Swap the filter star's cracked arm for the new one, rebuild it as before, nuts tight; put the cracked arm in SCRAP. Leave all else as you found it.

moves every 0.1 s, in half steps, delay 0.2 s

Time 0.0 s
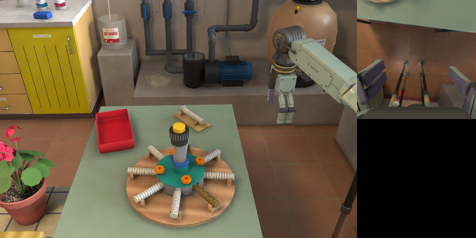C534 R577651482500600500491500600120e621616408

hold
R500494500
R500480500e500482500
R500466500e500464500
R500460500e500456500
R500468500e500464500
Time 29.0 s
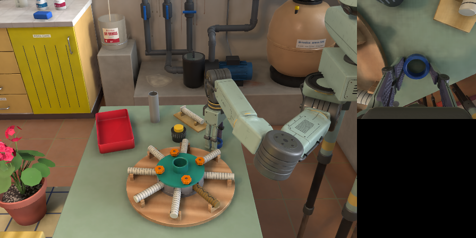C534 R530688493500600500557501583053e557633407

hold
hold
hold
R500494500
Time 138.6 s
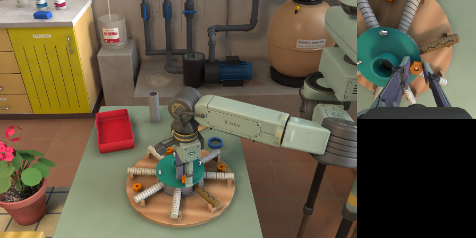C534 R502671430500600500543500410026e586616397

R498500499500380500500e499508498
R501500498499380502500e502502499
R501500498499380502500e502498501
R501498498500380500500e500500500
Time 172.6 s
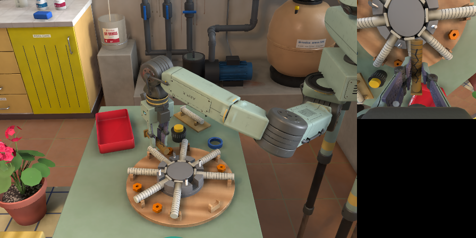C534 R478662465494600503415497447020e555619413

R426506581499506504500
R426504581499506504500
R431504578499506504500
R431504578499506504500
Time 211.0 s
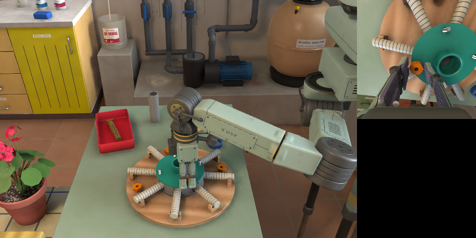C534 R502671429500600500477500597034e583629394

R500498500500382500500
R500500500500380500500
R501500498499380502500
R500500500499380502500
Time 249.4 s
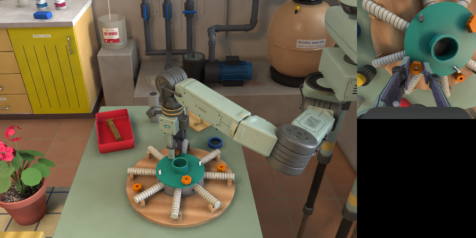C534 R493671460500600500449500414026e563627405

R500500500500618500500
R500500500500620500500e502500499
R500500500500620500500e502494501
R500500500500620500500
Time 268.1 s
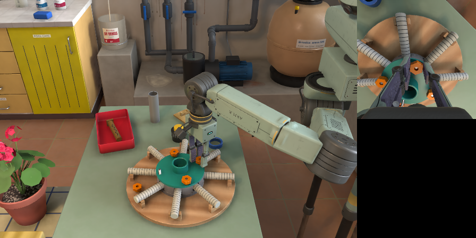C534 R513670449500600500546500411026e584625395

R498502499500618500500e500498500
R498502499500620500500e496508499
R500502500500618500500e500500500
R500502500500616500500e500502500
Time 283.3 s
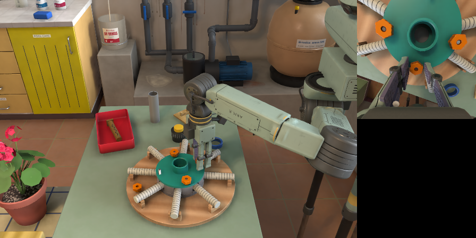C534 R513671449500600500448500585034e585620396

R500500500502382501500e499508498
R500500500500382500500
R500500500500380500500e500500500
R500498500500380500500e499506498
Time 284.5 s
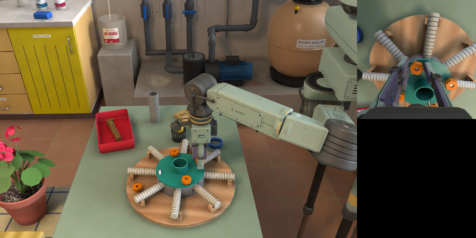C534 R513671449500600500509500400033e586617397

R500500500500380500500e499496502
R500500500500380500500e498502499
R500500500500380500500e501492502
R500500500500380500500e500500500
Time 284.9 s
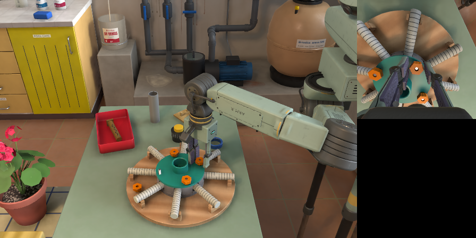C534 R513671449500600500584500445033e587616397

R500500500500378500500e503492503
R500500500500390500485
R500500500500432500500
R500500500500476500500
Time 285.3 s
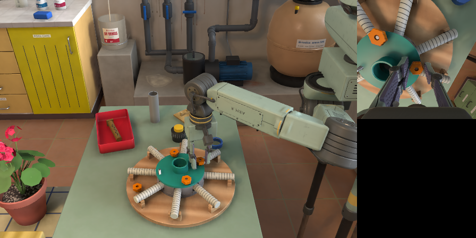C534 R513671449500600500595500532034e587616397

hold
hold
hold
hold
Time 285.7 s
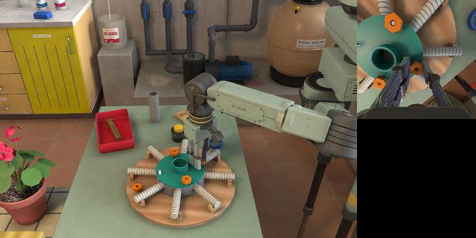C534 R513671449500600500580500560027e588612399

R500500500500500500490
hold
hold
hold
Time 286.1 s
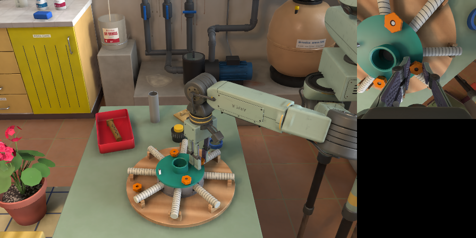C534 R513671449500600500580500559026e588612399

hold
R500500500500548500500
R500500500500598500500
R500500500500614500500e484552483
R500500500500616500500
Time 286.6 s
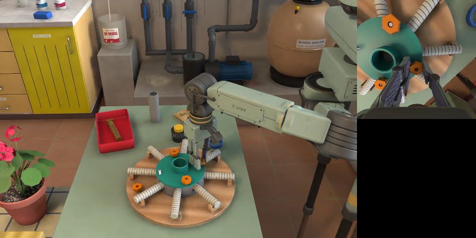C534 R513671449500600500588500547026e587613398

R498500499500614500500
R498500499500614500500
R498500499500614500500e496510499
R498500499500618500500
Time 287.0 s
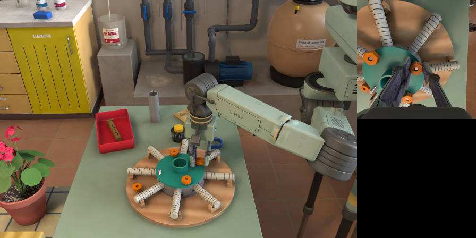C534 R513671449500600500593500463026e584624395

R498500499500616500500e499496502
R498500501500616500500
R499500502500616500500e501490502
R499500502500616500500e499494502
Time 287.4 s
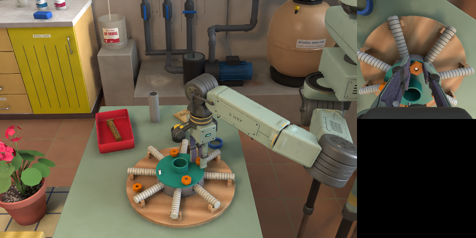C534 R513671449500600500532500405026e584626395

R499500502500618500500e498500501
R499500502500618500500e498500501
R499500502500616500500e499494502
R499500502500616500500e499494502
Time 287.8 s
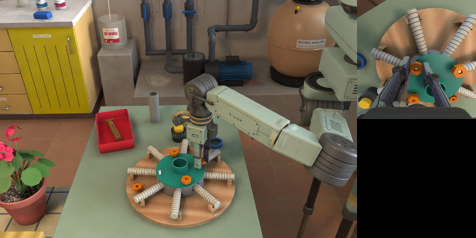C534 R513671449500600500447500415026e584626395

R499500502500616500500e498504499
R499500502499618502500e502500499
R501500502499616502500e498506499
R501500502500616500500e502494501
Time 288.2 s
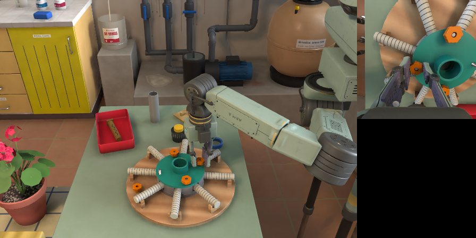C534 R513671449500600500401500486026e583626395

R502500501500618500500e502500499
R502500501500618500500e504492501
R502500501500616500500e500502500
R502500501500612500500e500502500
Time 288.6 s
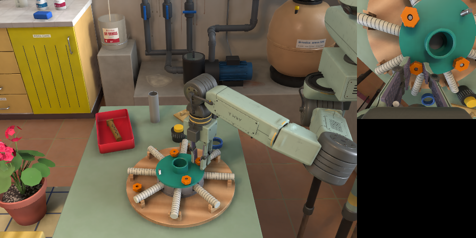C534 R513671449500600500426500567026e583626395

R500500500500590500500e504492501
R500500500500558500500
R500500500500530500500
hold
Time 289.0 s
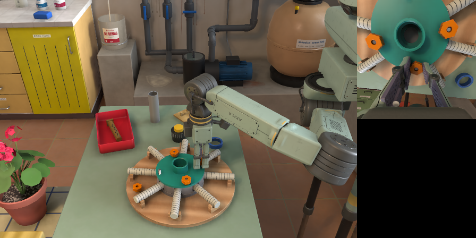C534 R513671449500600500495500600026e584625395

hold
R500500500500502500510
R500500500500502500508
hold
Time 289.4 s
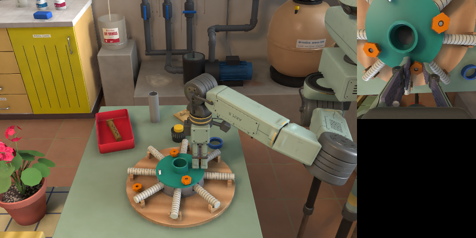C534 R513671449500600500507500600026e583626395

hold
R500496500
R500480500
R498462499500498500505
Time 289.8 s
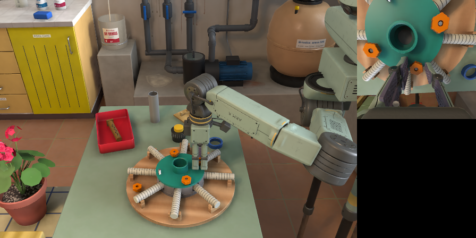C534 R513671449500600500508500600036e583626395

R483454495500484500500
R463454490500464500500e483462518
R435474480500432500500e470458527
R410494473500402500500
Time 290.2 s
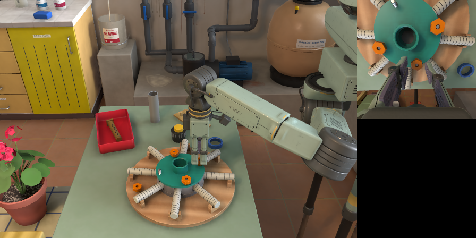C534 R511664449500600500503500600040e582622396

R398508470500390500500
R396510469500390500500
R394510469499388502500
R396514469498388501500
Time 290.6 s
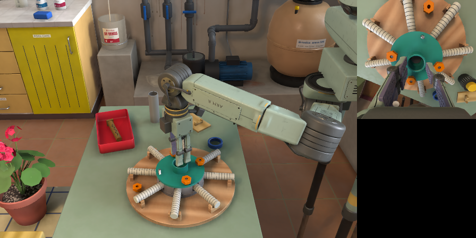C534 R494661444501600500442500582040e573615403

R406526472498392501500
R421536476497404503500
R447540483499424504500
R475536493499450502500
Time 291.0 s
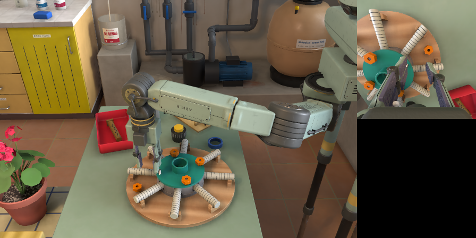C534 R472664437502600501401502513040e558614413

R490524497499474502500
hold
hold
hold
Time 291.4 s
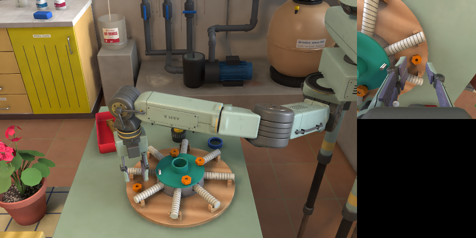C534 R465671435501600501404501472040e552617416

R500514500
R501528502
R501540502
R502544501
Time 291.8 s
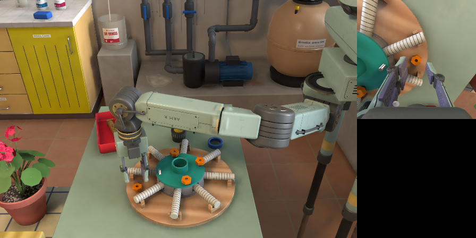C534 R465673435500600500404500472040e553618416

R500538500
R500528500
R500514500
hold
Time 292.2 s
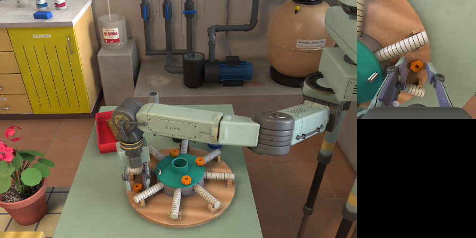C534 R465681435500600500404500472040e553622414

hold
R500500500500500500482
hold
hold
hold
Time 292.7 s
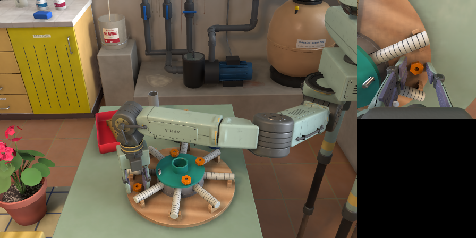C534 R465683435500600500404500472040e553622414

hold
hold
hold
R500500500500500500495
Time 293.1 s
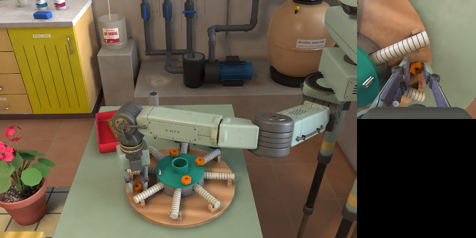C534 R465683435500600500404500472027e553622414

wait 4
R500482500
R500462500
R499444502
R500440500500496500500
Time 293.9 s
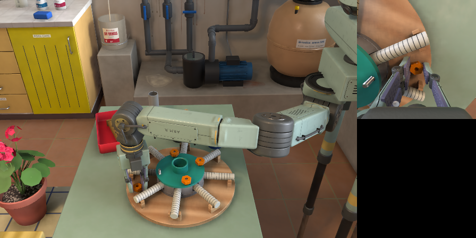C534 R465682435500600500404500472027e553622414

R504444501500482500500
R508452502500462500500
R512468503499432498500e505484504
R513482504501406498500e507490498
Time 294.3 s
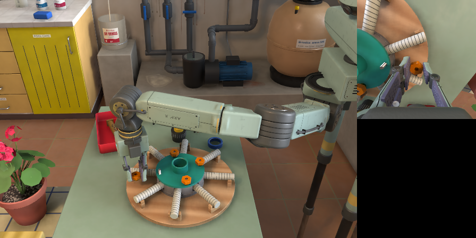C534 R465669435500600500406500466027e553616416

R513492504500396500500e510496492
R515494504500394500500e511500491
R515494504500394500500e513496491
R515494504500396500500e511500491
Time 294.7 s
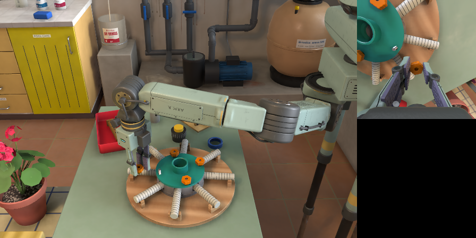C534 R468664436500600500444500417027e555614416

R515494506500394500500e510496492
R515496504501394498500e509504490
R517494505501394498500e510500492
R517494505500392500500e511500491
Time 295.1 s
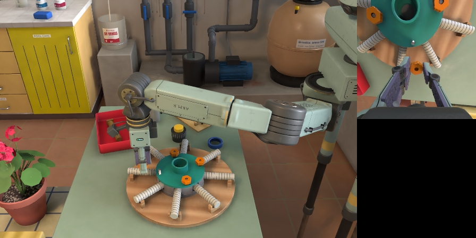C534 R471663437500600500520500402027e558613414

R517494507500394500500e511500491
R517496505500392500500e512496493
R515496504501392498500e510502492
R515494504501392498500e512496495
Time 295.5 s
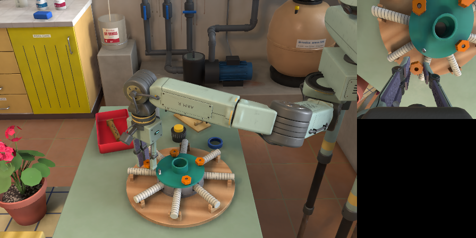C534 R475662438500600500584500446027e561613412

R517498505500394500500e510498492
R517500507500394500500e513500491
R515502506500400500500e514492495
R515506504500412500500e515484498
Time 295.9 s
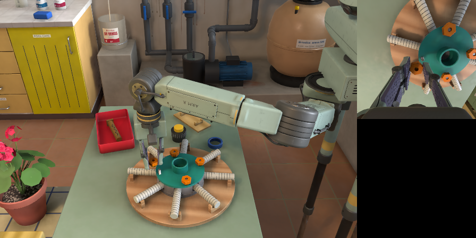C534 R479661439500600500597500524027e563612410

R512518503500448500500
R506526502501484498500
R502520501501496498500
R500506500
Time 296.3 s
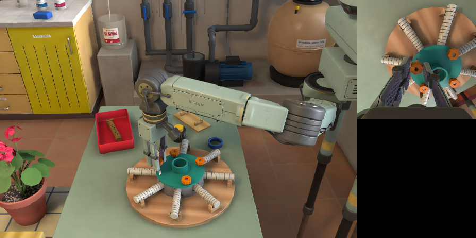C534 R482663440500600500567500575027e566611409

hold
hold
R500504500
R499508502
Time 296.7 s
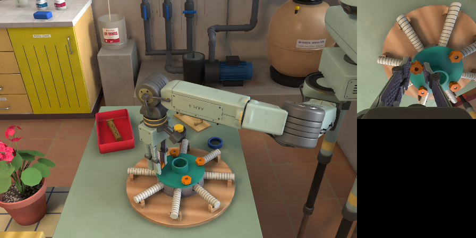C534 R482666440500600500565500576027e566612409

R499510502
R500510500
hold
hold
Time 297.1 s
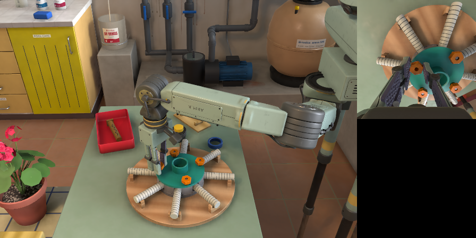C534 R482667441500600500565500576027e566612408

hold
R500510500
R500518500500508500500
R500514500500550500500
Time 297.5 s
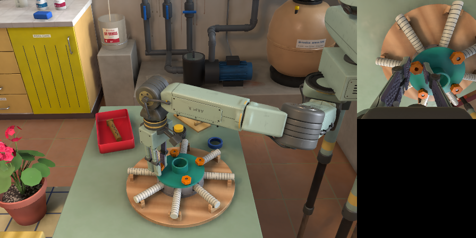C534 R482668441500600500565500576027e566612408

R500502500500594500500
R502502501500614500500
R502502501500618500500
R502502501500618500500
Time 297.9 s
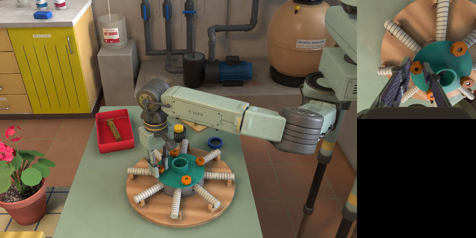C534 R482670441500600500588500548027e565615407

R502502501502622501500
R502502501500622500500
R502502501500622500500e494532492
R501502498500622500500
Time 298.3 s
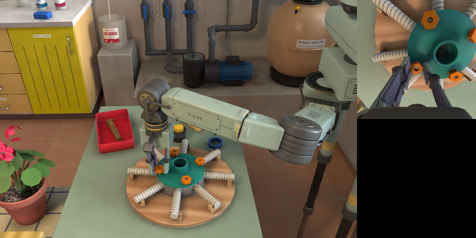C534 R482670441500600500593500463027e565621405

R501502498501620498500
R501502498501622498500
R501502498500618500500e502496501
R501502498500622500500
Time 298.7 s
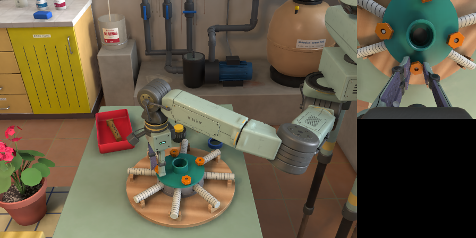C534 R482670440500600500527500404027e563626404

R501502498500620500500
R501502498501618498500e500500500
R501502498500620500500e501486502
R500502500500618500500
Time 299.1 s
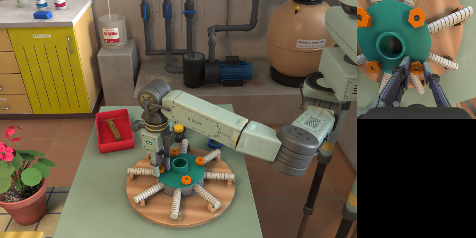C534 R482670440500600500442500419027e563627404

R498502499498618499500
R498502499498620499500e498498501
R498502499500618500500e501488502
R498502499500616500500
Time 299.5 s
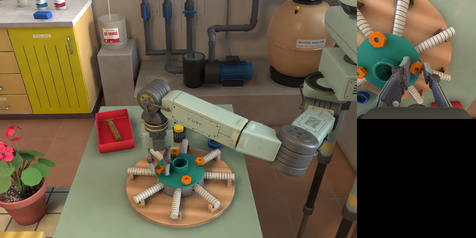C534 R482670440500600500400500495027e563627404

R498502499500616500500
R500502500500618500500e498498501
R500502500500618500500e499492502
R500502500500616500500
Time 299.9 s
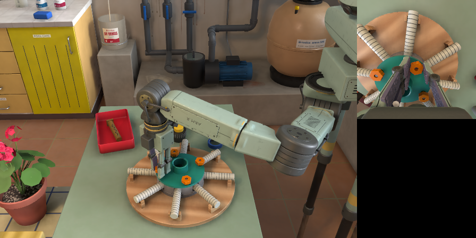C534 R482670440500600500433500575027e563628404

R499502502500610500510
R500502500500570500507
R500502500500526500500
hold
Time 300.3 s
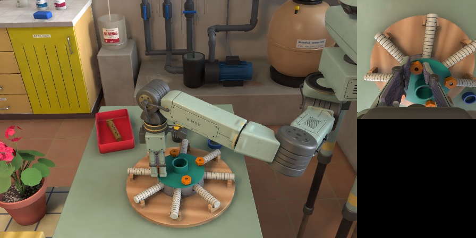C534 R482670440500600500514500599028e562628404

R499500502500492500500
R500500500500450500500
R500500500500404500500
R500498500500382500500
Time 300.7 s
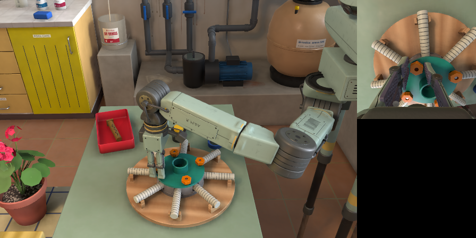C534 R482670440500600500523500597034e562629404

R500500500500380500500
R500500500500380500500
R500500500500382500500
R500500500500380500500
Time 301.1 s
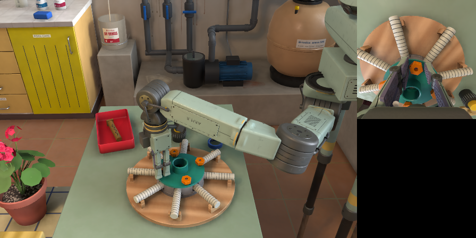C534 R482670441500600500446500584034e563625405

R501500498500382500500e509468507
R501500498500380500500
R500498500500380500500
R500498500500380500500e501494502
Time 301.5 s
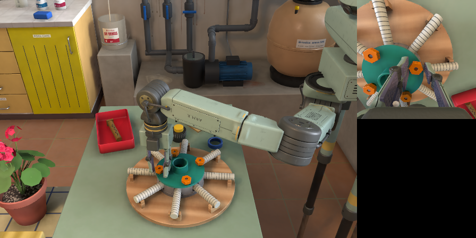C534 R482671440500600500401500511034e565620406

R500500500500380500500e500502500
R500502500500380500500
R500500500500382500500e501502498
R500498500500380500500
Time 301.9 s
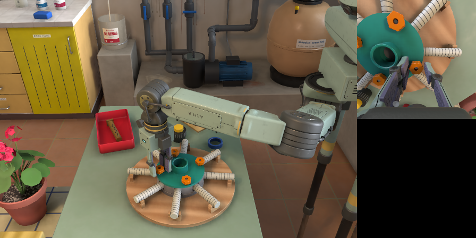C534 R482670440500600500430500428034e565617407

R500500500500384500500e501502498
R500500500500382500500e501506498
R500502500500382500500
R501500498500382500500e498502499
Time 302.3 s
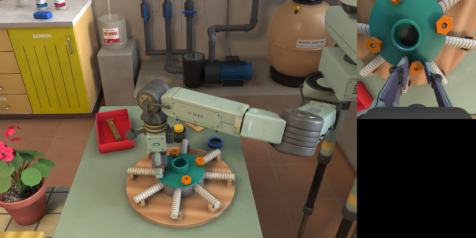C534 R482670440500600500512500401034e565616407

R500498500500380500500
R500502500500380500500e500500500
R500500500500380500500e498504499
R500500500500382500500
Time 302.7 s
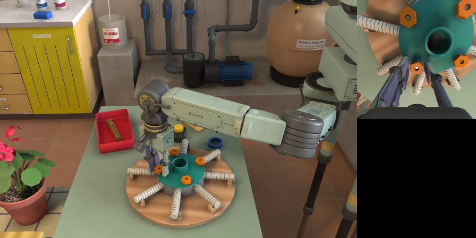C534 R482670440500600500585500447034e566616407

R500500500500388500489e501504498
R502498501500428500500e497516495
hold
hold
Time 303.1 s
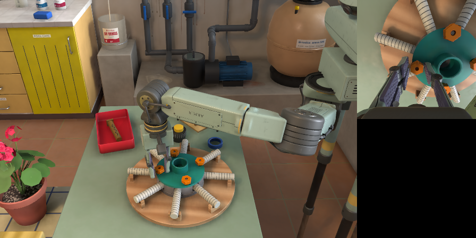C534 R482670440500600500595500531033e566616407

hold
hold
hold
hold
